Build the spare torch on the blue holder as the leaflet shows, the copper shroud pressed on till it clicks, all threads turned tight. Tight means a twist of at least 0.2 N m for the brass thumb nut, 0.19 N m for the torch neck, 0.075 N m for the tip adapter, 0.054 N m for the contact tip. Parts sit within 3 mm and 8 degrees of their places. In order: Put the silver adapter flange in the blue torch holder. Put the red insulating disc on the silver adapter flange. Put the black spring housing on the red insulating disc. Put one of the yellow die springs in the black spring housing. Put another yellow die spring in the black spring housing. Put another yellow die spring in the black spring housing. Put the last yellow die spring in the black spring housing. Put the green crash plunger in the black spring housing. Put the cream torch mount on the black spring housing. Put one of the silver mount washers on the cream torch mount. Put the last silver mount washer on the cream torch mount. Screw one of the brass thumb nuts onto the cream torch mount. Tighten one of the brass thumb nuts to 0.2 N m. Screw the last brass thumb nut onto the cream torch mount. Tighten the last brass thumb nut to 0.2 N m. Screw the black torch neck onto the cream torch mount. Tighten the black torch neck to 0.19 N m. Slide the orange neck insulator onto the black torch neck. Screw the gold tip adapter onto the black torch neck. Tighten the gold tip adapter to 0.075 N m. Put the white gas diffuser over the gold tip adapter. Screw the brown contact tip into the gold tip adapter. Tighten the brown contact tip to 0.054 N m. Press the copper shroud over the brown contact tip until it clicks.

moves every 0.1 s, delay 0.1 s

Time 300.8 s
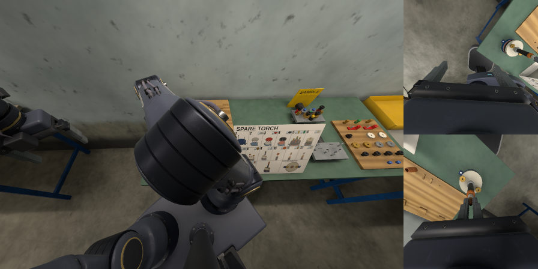C559 R458625327500600500426500433008e493534264 L394590289500600500585500553110e415531214 E468559

R501501499500499500500
R501500499500496500500e497502498
R502500499500482500500e496502498
R502500499500466500500
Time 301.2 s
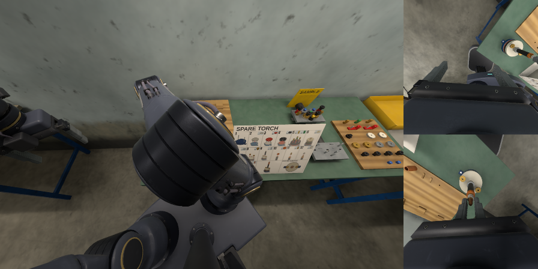C559 R458625327500600500427500431015e492534264 L394590289500600500585500553110e415531213 E468559

R502500499500453500500
R501500500500447500500
R501499500500445500500e526489526
R501499499500444500500
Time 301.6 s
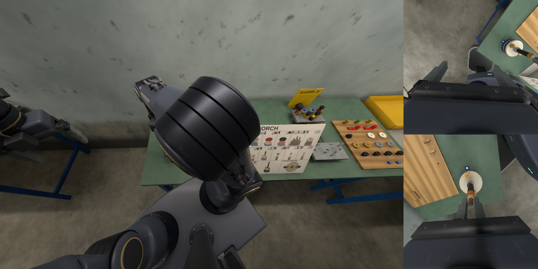C559 R458626327500600500491500400015e498532269 L394590289500600500585500553110e415531213 E468559

R502499499500444500500
R501499499500444500500
R501499500500443500500
R501499500500443500500
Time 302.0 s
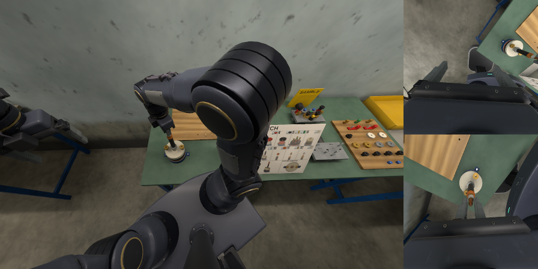C559 R458625327500600500568500426015e507528279 L394590289500600500585500553110e415531213 E468559

R501499499500445500500
R501499499500444500500
R501500499500444500500
R501500500500444500500
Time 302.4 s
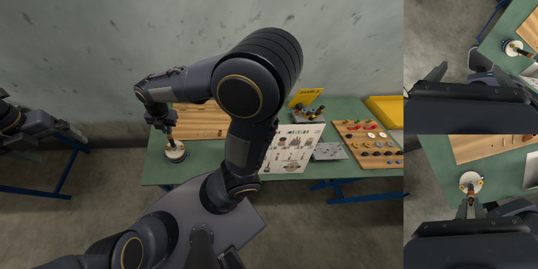C559 R458625327500600500600500500015e514528287 L394590289500600500585500553110e415531213 E468559

R501499500500444500500e506501511
R501499499500444500500
R501500499500443500500
R501500499500444500500
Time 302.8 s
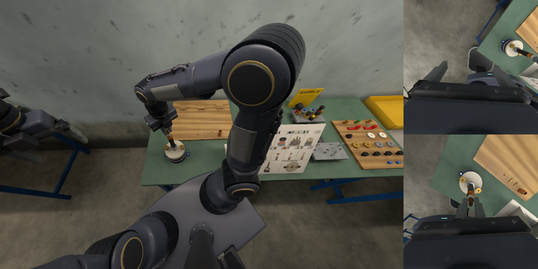C559 R458625327500600500568500573015e517528292 L394590289500600500585500553110e415531213 E468559

R501499499500443500500
R501499499500444499500
R501499500500445499500
R501500499500444500500
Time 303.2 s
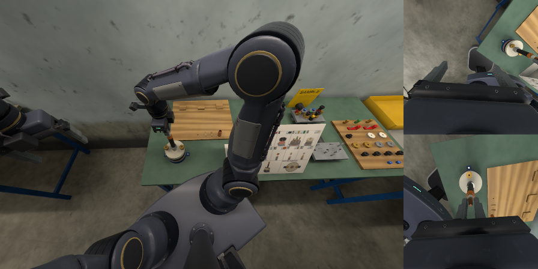C559 R458625326500600500492500600015e520529297 L394590289500600500585500553110e415531213 E468559

R501500499500443501500e504501506
R501499499500444500500
R501499499500444500500
R501499500500444500500
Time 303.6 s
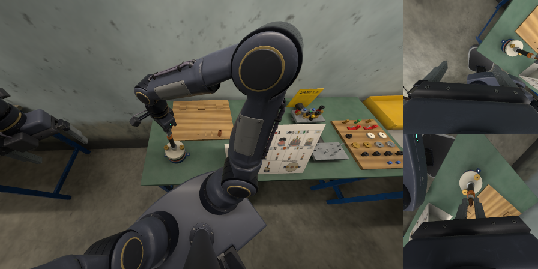C559 R458625326501600500421501561015e522529300 L394590289500600500585500553110e415531213 E468559

R501500500500444500500
R501499499500443500500
R501499499500443501500
R501499499500444501500
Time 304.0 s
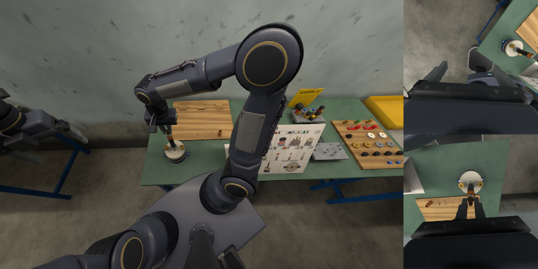C559 R458625326500600500401500483015e524531304 L394590289500600500585500553110e415531213 E468559

R501500500500448500500
R501500499500456500484e500502503
R500500499500473500500
hold
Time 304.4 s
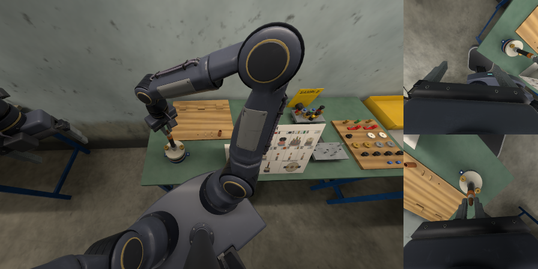C559 R458625326500600500435500424014e525531306 L394590289500600500585500553110e415531213 E468559

hold
hold
hold
R501499500500518500500
R501499500500536500500
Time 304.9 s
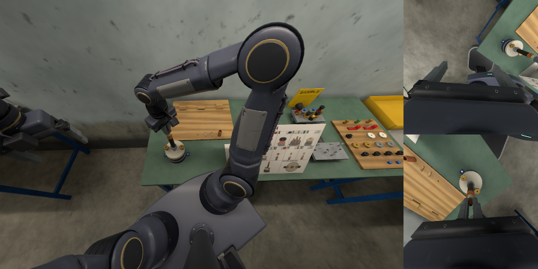C559 R458625327500600500436500423009e525531306 L394590289500600500585500553110e415531213 E468559

R501499499501549500500
R501500499501554500500
R501500499500557501500
R501500499500558501500
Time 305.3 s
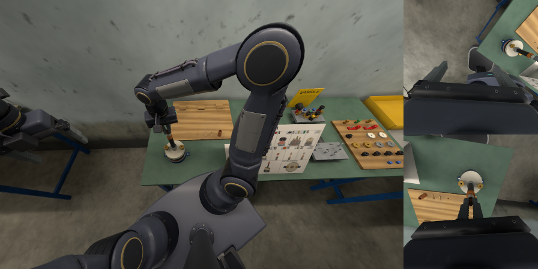C559 R458625327500600500403500475009e524531304 L394590289500600500585500553110e415531213 E468559

R501500499500558500500
R500500499500559500500e493497490
R500500499500557500500
R500500500500557500500
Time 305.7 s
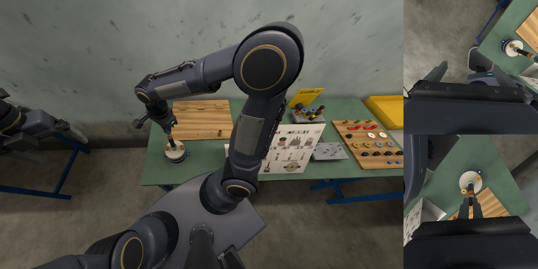C559 R458625327500600500425500566009e522530301 L394590289500600500585500553110e415531213 E468559

R501500500500557500500
R501500500500557500500
R500500499500559500500
R500500500500559500500
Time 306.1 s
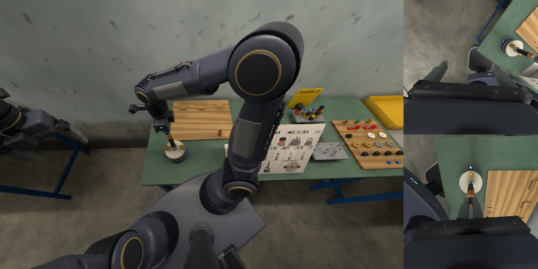C559 R458625327500600500498500600009e520529297 L394590289500600500585500553110e415531214 E468559

R500500500501558500500e492498487
R500500500501558500500
R501500500500558500500
R501500500500559501500
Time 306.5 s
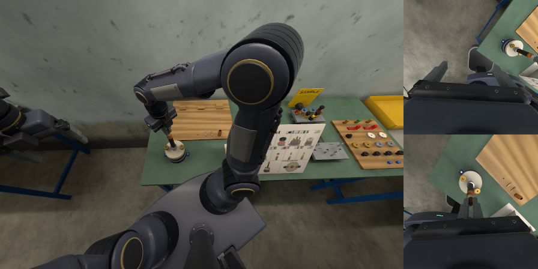C559 R458625327500600500574500567009e517528293 L394590289500600500585500553110e415531214 E468559

R501500500500558500500
R501500500500557500500e488499484
R501500500501559500500
R501500500501559500500
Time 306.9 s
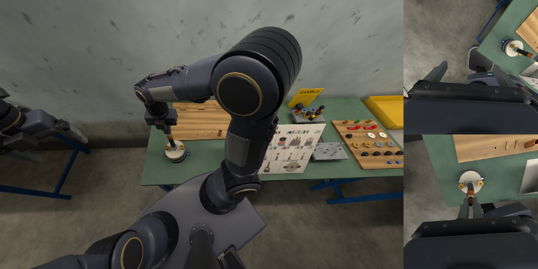C559 R458625327500600500599500489009e514528288 L394590289500600500585500553110e415531214 E468559

R501500500500559500500
R501500500500558500500
R501500500501557500500
R501500500501558500500
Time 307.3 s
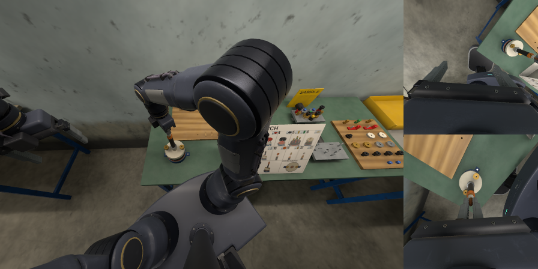C559 R458625327500600499564499423009e508528280 L394590289500600500585500553110e415531214 E468559

R501500500500558500500e478507476
R501500500500558500500
R501500499501559500500
R501500499501558500500
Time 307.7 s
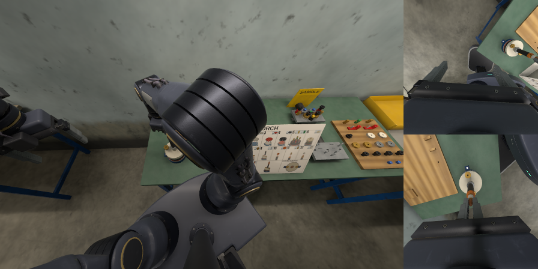C559 R458625327500600499474500403009e499531271 L394590289500600500585500553110e415531214 E468559

R502501499500553500500e463521470
R502501499500546500500e453531466
R501500499500527500500e466525476
R501500499500509500500
